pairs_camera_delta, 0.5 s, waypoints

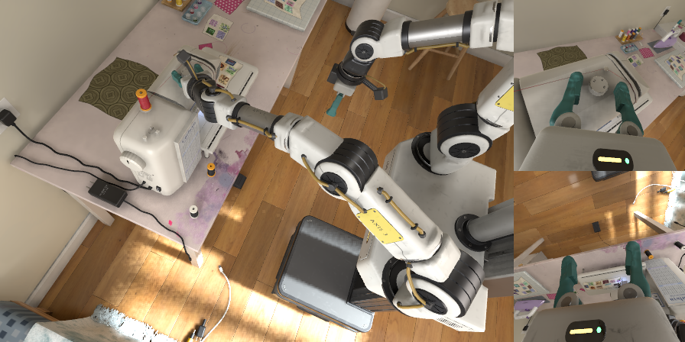R 209 -187 822, -12 43 90, -39 81 -44, 72. L -182 -257 821, -48 -57 66, 87 -38 30, 46. Camera 950, 12 -42 -90

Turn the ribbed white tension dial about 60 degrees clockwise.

R: position x=+0 y=+0 z=+0 rotation rx=+0.1 ry=+0.0 rz=+0.0 | L: position x=+42 y=+3 z=-80 grip=+24
